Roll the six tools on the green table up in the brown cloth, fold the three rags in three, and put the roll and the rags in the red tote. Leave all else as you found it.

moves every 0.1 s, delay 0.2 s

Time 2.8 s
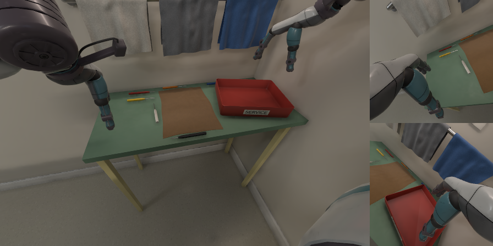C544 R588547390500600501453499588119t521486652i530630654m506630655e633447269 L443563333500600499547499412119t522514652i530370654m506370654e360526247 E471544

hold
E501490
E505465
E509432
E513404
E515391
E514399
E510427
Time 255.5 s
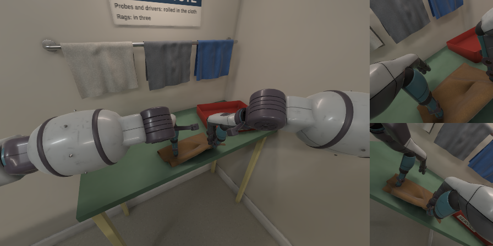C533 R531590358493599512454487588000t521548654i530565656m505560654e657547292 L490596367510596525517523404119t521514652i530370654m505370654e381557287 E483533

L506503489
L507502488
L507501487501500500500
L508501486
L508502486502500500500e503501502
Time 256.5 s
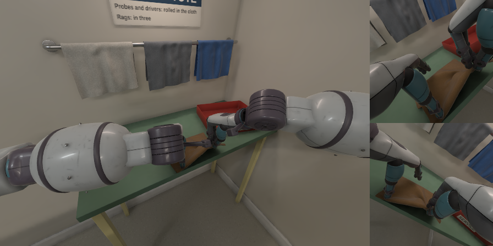C533 R531590358493599512454487588000t521548654i530565656m505560654e657547292 L497598355509596528517526405119t521514652i530370654m505370654e383559288 E483533

L506503487503500501500e502502502
L506502489502500501500e504500503
L505502490502500501500e504501503
L504502492e503502502
L503502495501500500500
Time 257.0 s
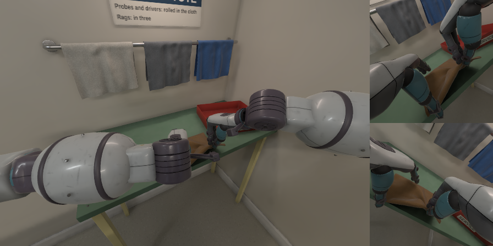C533 R531590358493599512454487588000t521548654i530565656m505560654e657547292 L500599348509594533516531406119t521514652i530370654m505370654e386562290 E483533

hold
hold
L500500499
hold
hold
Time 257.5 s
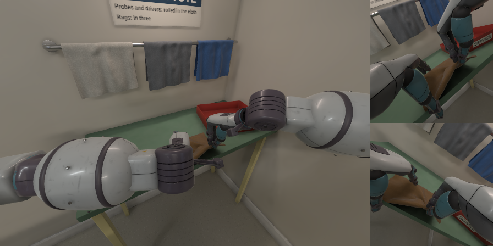C533 R531590358493599512454487588000t521548654i530565656m505560654e657547292 L501599346509594534516532407119t521514652i530370654m505370654e386562290 E483533

hold
hold
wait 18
Rt502515495i500490496m501498498 L500499500
R501502500t501502497i500502499m500509500 L500497501
R501504499t500488499i500516500m500517501 L500494501
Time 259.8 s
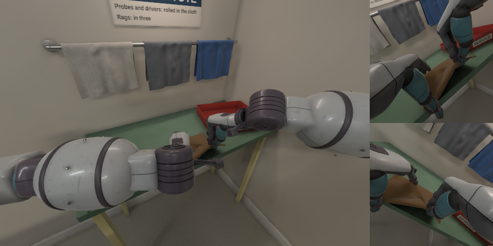C533 R531590358493599512454487588000t521548654i530565656m506560654e657547292 L501599346509594534516532407119t521514652i530370654m505370654e386562290 E483533

R501505499t500482500i499519500m500520501 L500492501
R501506498t500483501i500518500m500515500 L500490501
R502507498i500508499m500510499 L500490501t500498501i500502501m501502500
R503508498t500497500m500505500 L499490502t500495501i500505501m501505500e501490502
R503507498 L499490503499499500500t500492501i500508501m500509500
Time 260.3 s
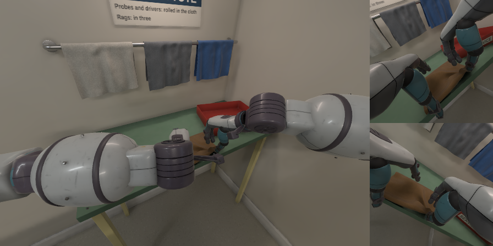C533 R532593357493599512454487588034t521531654i530586655m506583654e658547291 L501595346509594534516532407119t521513652i530371654m506370654e386560291 E483533

R504506498 L498491506497498501500t500491501i500508500m500510500
R507504498 L498493508496497501500t500490500i500504498m500510500
R510501498 L498493511495496501500t500495500i500503498m500505500
R513499497 L497494512494495500500t500496500i500500499m500505500
R514498497 L497494513494495500500t500497500i500503500m500504500
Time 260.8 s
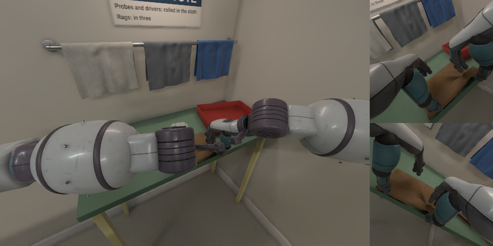C533 R535595356493599512454487588036t521530653i530586654m506586655e659547289 L500591349507595530519529406096t521500653i530384655m506383654e387557292 E483533

R514497498 L497495512494495501500i500501500m500501500
R515495501500499499500 L498495512494495501500t500493500i500504500m500501500e508492507
R516492504500498499500 L498496512494495501500t500499500i500502500m500501500e508491507
R516489507499497500500 L498497512495495501500t500496500i500502500m500503500
R517487509499497500500 L499499511495495500500t500502500m500501500
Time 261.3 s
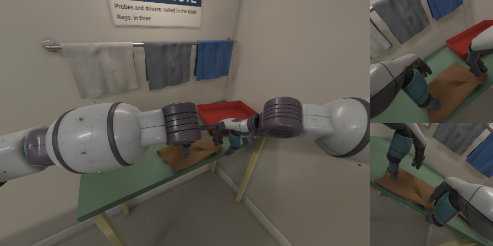C533 R543593356494599512453487587036t521530653i530586654m506586655e665544280 L499588356503598519528517406086t521494653i530388655m506387654e392553296 E483533

R517486510499497500500 L500500511495495500500
R517486510499497499500 L501501510496495500500
R517486511499496499500 L502502509496495501500
R518485511499496500500 L502503509496495501500
R518485511499496500500 L502504510496495500500
